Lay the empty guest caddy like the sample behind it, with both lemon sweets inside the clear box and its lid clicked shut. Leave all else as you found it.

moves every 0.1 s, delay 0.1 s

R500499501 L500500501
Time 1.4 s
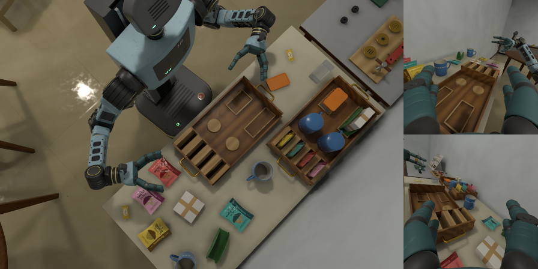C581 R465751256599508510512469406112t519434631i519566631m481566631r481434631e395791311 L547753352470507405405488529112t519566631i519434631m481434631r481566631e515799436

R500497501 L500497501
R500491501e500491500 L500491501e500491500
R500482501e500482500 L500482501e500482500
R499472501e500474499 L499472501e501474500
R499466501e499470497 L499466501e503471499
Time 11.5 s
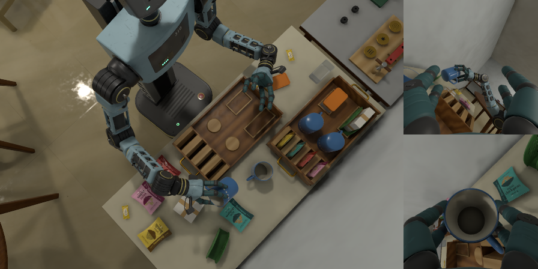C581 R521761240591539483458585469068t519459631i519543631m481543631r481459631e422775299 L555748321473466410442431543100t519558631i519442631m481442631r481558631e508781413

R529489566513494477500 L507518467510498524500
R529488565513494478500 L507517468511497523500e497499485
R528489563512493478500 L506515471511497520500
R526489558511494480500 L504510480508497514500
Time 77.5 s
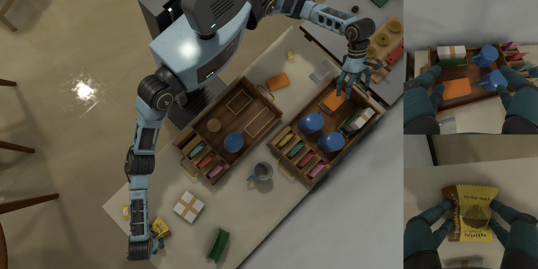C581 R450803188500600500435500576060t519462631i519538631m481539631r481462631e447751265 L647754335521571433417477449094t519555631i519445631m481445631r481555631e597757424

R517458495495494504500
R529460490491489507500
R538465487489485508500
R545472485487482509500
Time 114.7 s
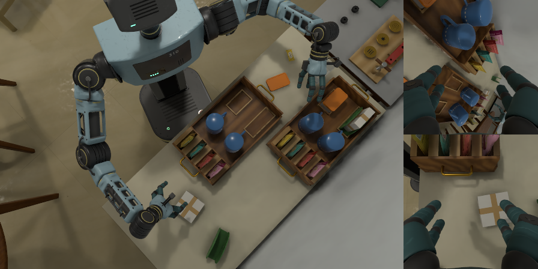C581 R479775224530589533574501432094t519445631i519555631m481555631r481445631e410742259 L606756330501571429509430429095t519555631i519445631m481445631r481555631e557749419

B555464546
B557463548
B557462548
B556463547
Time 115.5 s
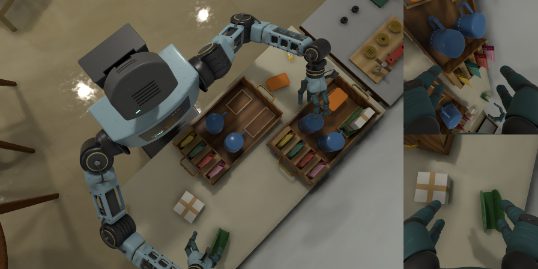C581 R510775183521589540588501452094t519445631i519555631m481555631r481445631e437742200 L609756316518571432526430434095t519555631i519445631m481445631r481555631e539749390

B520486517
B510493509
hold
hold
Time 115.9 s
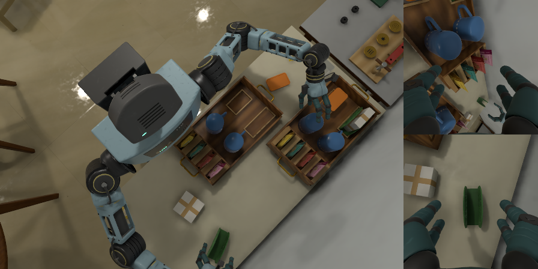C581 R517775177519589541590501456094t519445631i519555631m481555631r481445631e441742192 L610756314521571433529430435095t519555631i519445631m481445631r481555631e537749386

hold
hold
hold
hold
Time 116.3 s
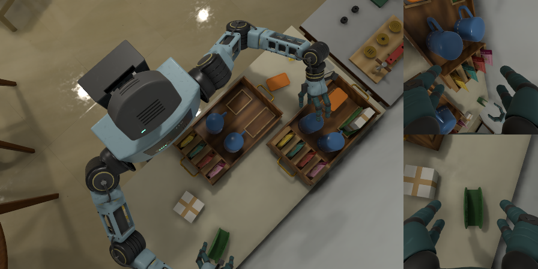C581 R517775177519589541590501455094t519445631i519555631m481555631r481445631e442742193 L610756315521571433529430435095t519555631i519445631m481445631r481555631e538749387

hold
hold
hold
hold
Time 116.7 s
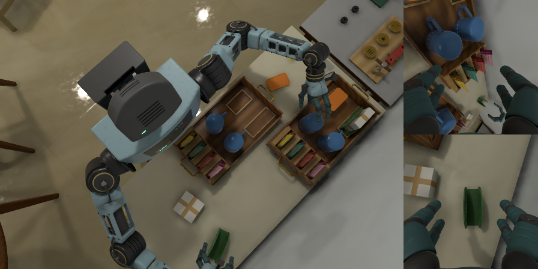C581 R517775177519589540590501455094t519445631i519555631m481555631r481445631e441742193 L610756315521571433529430435095t519555631i519445631m481445631r481555631e538749387

R501512500t500503500i500498500m500498500r500502500
R503524501t500509500i500493500m500492500r500507500
R504537503t500504501i500494501m500494501r500506501
R504543504500500499500t500504500i500497500m500497500r500503500
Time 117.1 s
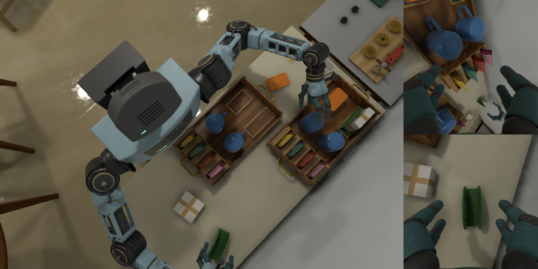C581 R518780177519589541590501456084t519451631i519550631m481550631r481449631e442743194 L610756315521571433529430435095t519555631i519445631m481445631r481555631e538749387

R503543504t500504500i500496500m500496500r500504500
R502540504t500504499
R501533504t500504500i500497500r500503500
R501526503i500496500m500496500r500504500
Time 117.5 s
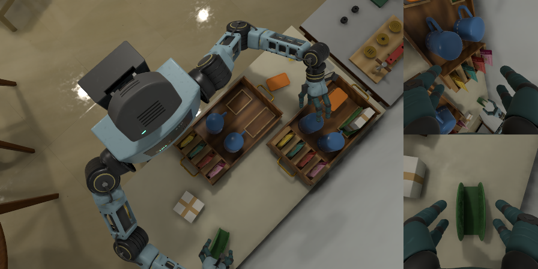C581 R519793179520589541590500456076t519455631i519547631m481547631r481453631e443747196 L610756315521571433529430435095t519555631i519445631m481445631r481555631e538749387

R500517502t500503500i500496500m500496500r500504500
R499509501t500501500i500498500m500498500r500502500
Rt500503500i500496500m500496500r500504500
Rt500499500i500500499m500500499r500501500
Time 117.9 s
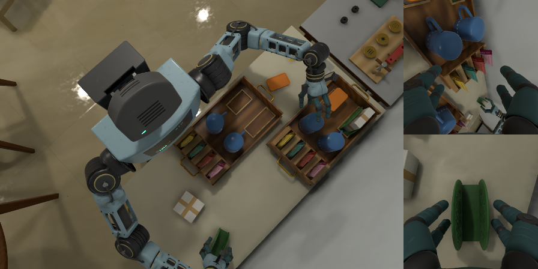C581 R520797179520589541590500456071t519457631i519544631m481544631r481456631e443749197 L610756315521571433529430435095t519555631i519445631m481445631r481555631e538749387

hold
Ri500501500m500501500r500499500
Rt500506500i500494500m500494500r500505500
Rt500512500i500487500m500487500r500511499
Rt500512500r500511500
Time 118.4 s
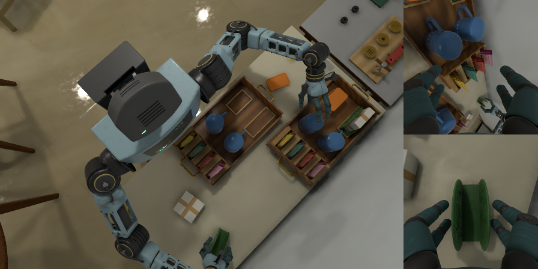C581 R519798179520589541590500456061t519462631i519539631m481539631r481461631e443749197 L610756315521571433529430435095t519555631i519445631m481445631r481555631e538749387

Rt500512500i500488500m500488500r500512500
Rt500507500i500493500m500493500
Rt500503499i500495499m500495499r500505499
Rt500506498i500490498m500491498r500508498
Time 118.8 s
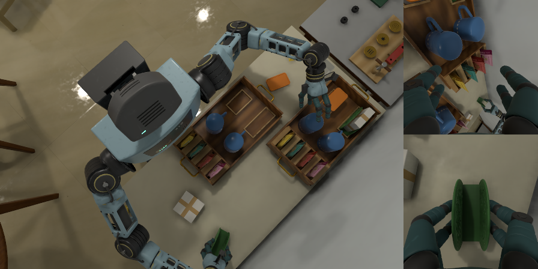C581 R519797179520589541590500456045t519470631i519531631m481530631r481470631e443749197 L610756315521571433529430435095t519555631i519445631m481445631r481555631e538749387

Rt500508498i500486497m500487497r500511497
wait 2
Rm500489498
hold
R499498500
R499488500
R500476501
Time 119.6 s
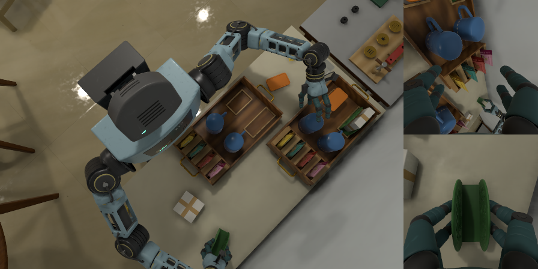C581 R519797179520589541590500456044t519470631i519530631m481529631r481471631e443748197 L610756315521571433529430435095t519555631i519445631m481445631r481555631e538749387

R503462503
R509454507500502500500
R521452516500505500500
R534454525500508500500
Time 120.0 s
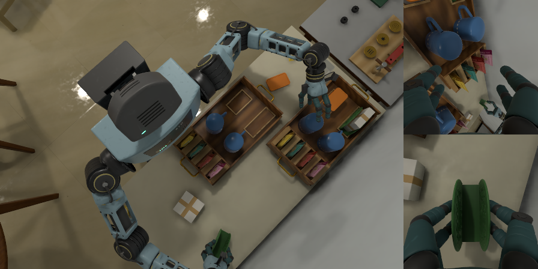C581 R521787180521589540589500455044t519470631i519530631m481529631r481471631e444746195 L610756315521571433529430435095t519555631i519445631m481445631r481555631e538749387

R544458532500510500500
R550460536500511500500
R552462538500512500500
R552462538500512500500
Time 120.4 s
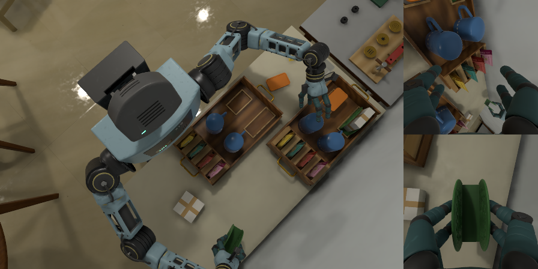C581 R537772191524590537583500444044t519470631i519530631m481529631r481471631e454743197 L610756315521571433529430435095t519555631i519445631m481445631r481555631e538749387

R550463537500512499500
R548464535500511499500e537479513
R544468532500510499500
R539471529500509499500
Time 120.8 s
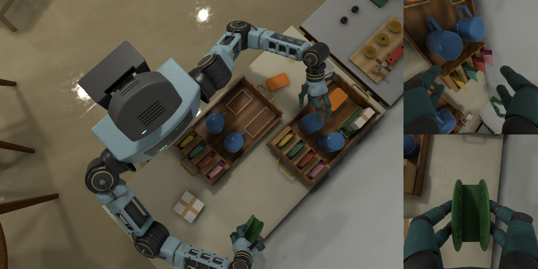C581 R550763201528590534577500436044t519470631i519530631m481529631r481471631e466737202 L610756315521571433529430435095t519555631i519445631m481445631r481555631e538749387

R533475524500508499500
R527479520500507499500
R517486514
R509492508
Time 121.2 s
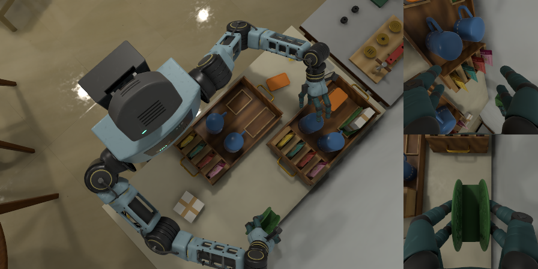C581 R561755209531589532571500430044t519470631i519530631m481529631r481471631e473731206 L610756315521571433529430435095t519555631i519445631m481445631r481555631e538749387

hold
hold
hold
hold
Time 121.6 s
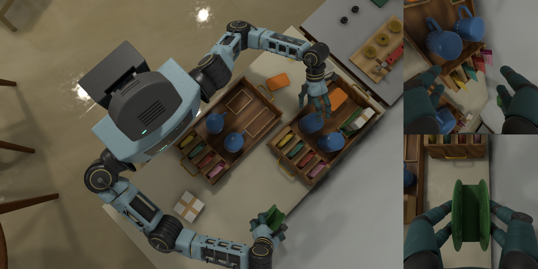C581 R563754210532589531570500429044t519470631i519530631m481529631r481471631e474731206 L610756315521571433529430435095t519555631i519445631m481445631r481555631e538749387

B496504500
B490510500
B483518500
B476525501
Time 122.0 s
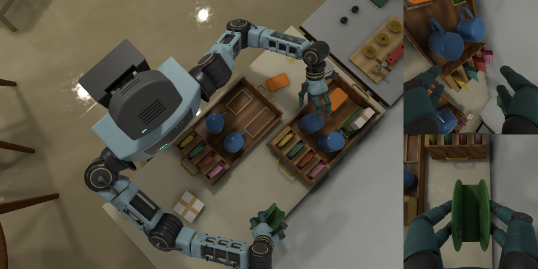C581 R563754214532589532570500429044t519470631i519530631m481529631r481471631e474731211 L610756319521571433529430435095t519555631i519445631m481445631r481555631e538749392

B469532501
B463537501
B458542501
B455546502
